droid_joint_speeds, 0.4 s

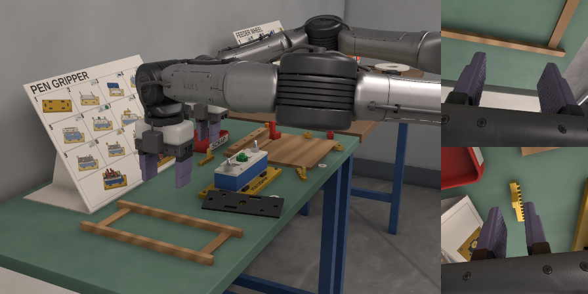R joints 95 33 -109 67 100 -77 -39, 656 -272 68, 0 1 -100, -94 33 0, 23. L joints 100 27 -106 71 102 -83 114, 644 188 138, 0 0 -100, -95 31 0, 62. Torso joints 285. Base. Camera 379 1118 518, 16 -93 -32, -99 -17 0

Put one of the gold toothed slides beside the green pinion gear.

[-0.03, 0.01, 0.00, 0.00, -0.01, 0.03, 0.00, 0.75, 0.00, 0.00, 0.00, 0.00, 0.00, 0.00, 0.00, 0.34, 0.000, 0.000, 0.000, 0.000]
